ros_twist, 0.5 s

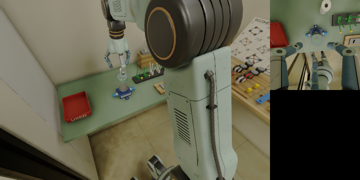R 470 -118 213, -1 1 -100, -77 -64 0, 77, tips 0 -47 147, 40 23 147, -40 23 147. Camera 43 157 583, 51 -45 -73, -66 -75 0

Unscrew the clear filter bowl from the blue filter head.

twist: {linear: {x: 0.007, y: -0.013, z: -0.023}, angular: {x: 0.00, y: 0.00, z: -1.34}}
gripper: {position: 0.078}
thumb: {thumb_x: 0.000, thumb_y: 0.000, thumb_z: 0.000}
index: {index_x: 0.000, index_y: 0.000, index_z: 0.000}
middle: {middle_x: 0.000, middle_y: 0.000, middle_z: 0.000}
